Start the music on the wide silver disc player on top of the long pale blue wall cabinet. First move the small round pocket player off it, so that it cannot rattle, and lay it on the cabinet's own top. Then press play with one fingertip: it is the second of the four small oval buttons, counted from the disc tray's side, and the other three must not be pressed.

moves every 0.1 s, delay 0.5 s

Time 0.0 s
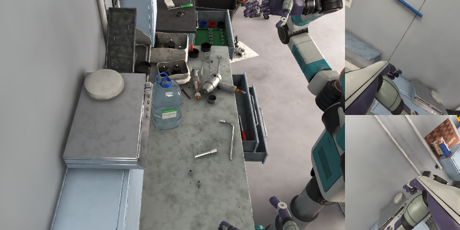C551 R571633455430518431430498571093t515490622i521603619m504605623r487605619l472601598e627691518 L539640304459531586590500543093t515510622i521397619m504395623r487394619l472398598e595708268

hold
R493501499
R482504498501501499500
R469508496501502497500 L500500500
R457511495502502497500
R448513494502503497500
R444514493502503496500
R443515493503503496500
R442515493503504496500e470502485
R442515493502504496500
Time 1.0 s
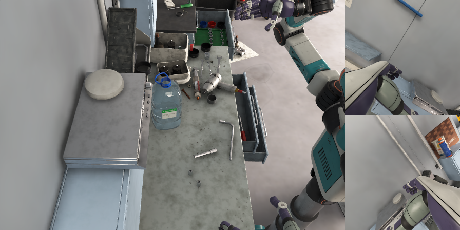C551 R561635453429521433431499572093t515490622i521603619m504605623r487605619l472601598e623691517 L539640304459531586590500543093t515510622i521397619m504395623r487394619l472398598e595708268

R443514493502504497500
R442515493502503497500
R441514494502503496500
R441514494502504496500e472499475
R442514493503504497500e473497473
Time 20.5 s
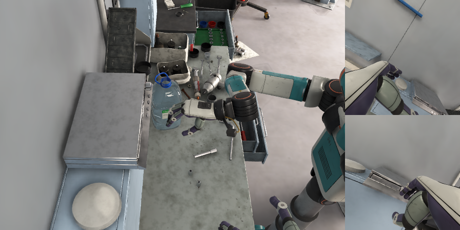C551 R508696397444583493419448525046t515517622i521578623m504578623r488578620l473580607e569708468 L539640304459530586590500543093t515510622i521397619m504395623r487394619l472398598e595708268

R497503505
hold
hold
hold
hold
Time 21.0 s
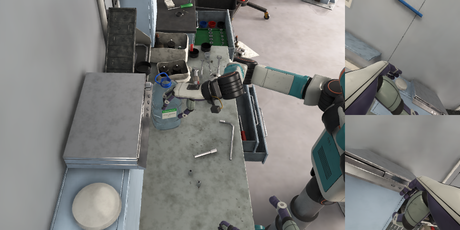C551 R504703420458591492414463535046t515517622i521578623m504578623r488578620l473580607e575711479 L539640304459531586590500543093t515510622i521397619m504395623r487394619l472398598e595708268

hold
R501499499
hold
hold
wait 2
Rt515505501i500511499m500505500r500501500
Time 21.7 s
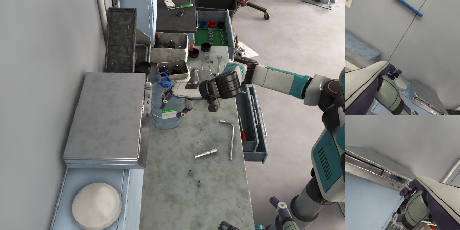C551 R503703421458591493414463535046t515517622i521578623m504578623r488578620l473580607e575712480 L539640304459531586590500543093t515510622i521397619m504395623r487394619l472398598e595708268

Rt540527494i502532493m500524500r499512500l499504499
Rt551549479i504548482m500545494r497535494l496512497
Rt536564463i505547472m500557480r496549484l491528486
Rt502565456i503529478m500543479r496545478l490532480
Rt486543470m500526481r498526483l492526479
Rt487517489m501507494r499511490l497510490
Rt492502502i501500501m501494505r500505495
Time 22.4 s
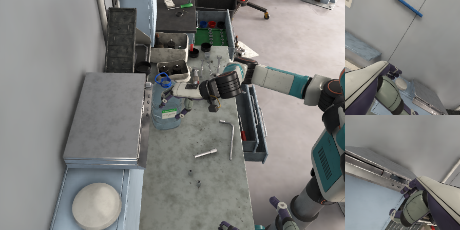C551 R503703421458591493414463535050t533524623i522591622m504586624r487581620l472581607e575712480 L539640304459531586590500543093t515510622i521397619m504395623r487394619l472398598e595708268

Rt495492510i502492508m500454523r501481513l500493506
Rt489485515i502480517m500406507r504430520l504463518
Rt481480515i502476517m501398470r508397488l514428505
Rt480485509m502432456r508414459l518424477
Rt486493503i500490505m501475466l508449464
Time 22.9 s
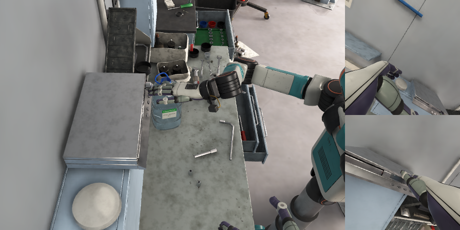C551 R503703421458591493414463535025t561601575i526637595m504646602r483636599l461617586e575712480 L539640304459531586590500543093t515510622i521397619m504395623r487394619l472398598e595708268

Rt494496501l507482475
Rt499497501m500498491r500497491l506497488
R500500500r500499494l503499494
R498502500t500498501
R495506500
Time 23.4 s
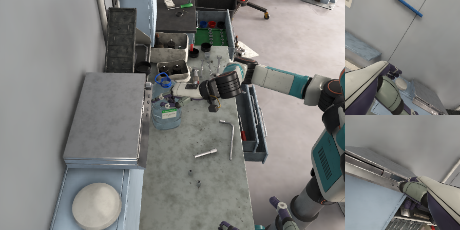C551 R503703421458591493414463535000t539583593i529614614m506535592r490538596l473548595e575712480 L539640304459531586590500543093t515510622i521397619m504395623r487394619l472398598e595708268

R494508500
R493509500
R494508500
R496506500
R498504500
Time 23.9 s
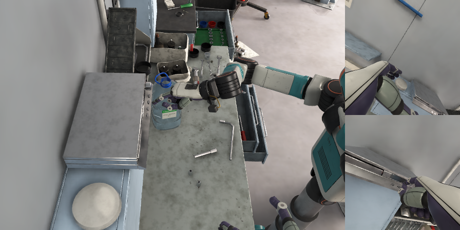C551 R502704421458591493414463535000t533579594i529610615m506529574r492526569l481529565e575712480 L539640304459531586590500543093t515510622i521397619m504395623r487394619l472398598e595708268

R499503500
R498503500
R498503500
R498503500
R498503500
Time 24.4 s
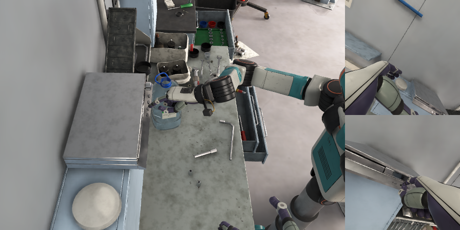C551 R499708421458591493414463535000t533578595i529610615m506529574r492526569l481528564e575715479 L539640304459531586590500543093t515510622i521397619m504395623r487394619l472398598e595708268

hold
R499502501
hold
hold
R505493500
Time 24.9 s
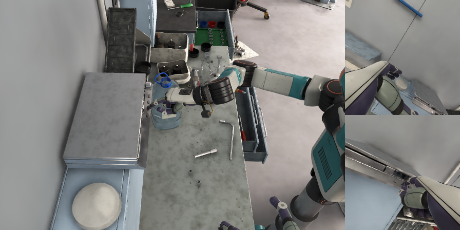C551 R498710421458590492414463535000t533578595i529610615m506529574r492526569l481528564e575716479 L539640304459531586590500543093t515510622i521397619m504395623r487394619l472398598e595708268

R513483500
R521475500500500499500
R530471500e499482502
R536474500e501483505
R537479500e503481507
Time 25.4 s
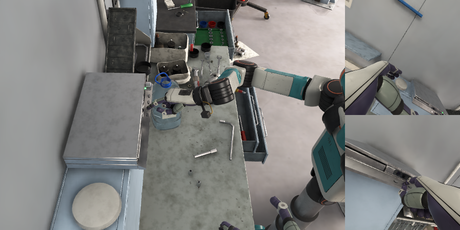C551 R498710421458590493414463535000t533578595i529610615m506529574r492526569l481528564e575716479 L539640304459531586590500543093t515510622i521397619m504395623r487394619l472398598e595708268

R533484500e505479510
R527488500e505480508
R519493500e504485507
R511496499e504487505
R505498500e502493502
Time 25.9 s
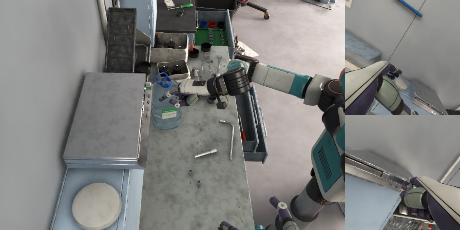C551 R511698420458591493414463535000t533578595i529610615m506529574r492526569l481528564e575709481 L539640304459530586590500543093t515510622i521397619m504395623r487394619l472398598e595708268

hold
hold
hold
hold
hold
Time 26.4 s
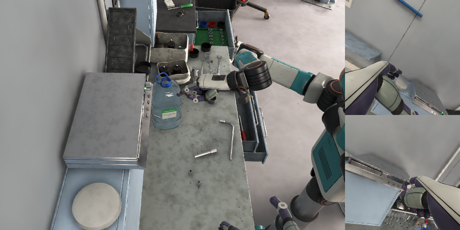C551 R523693420458591493414463535000t533578595i529610615m506529574r492526569l481528564e578700486 L539640304459531586590500543093t515510622i521397619m504395623r487394619l472398598e595708268

hold
hold
hold
hold
hold
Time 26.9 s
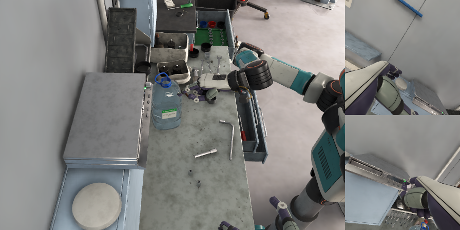C551 R524693420459591493414464535000t533578595i529610615m506529574r492526569l481528564e578700486 L539640304459531586590500543093t515510622i521397619m504395623r487394619l472398598e595708268

hold
hold
hold
hold
hold
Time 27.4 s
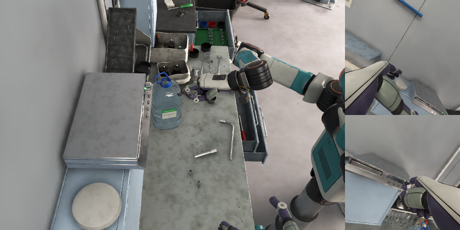C551 R524693420459591493414464535000t533578595i529610615m506529574r492526569l481528564e578700486 L539640304459531586590500543093t515510622i521397619m504395623r487394619l472398598e595708268

done
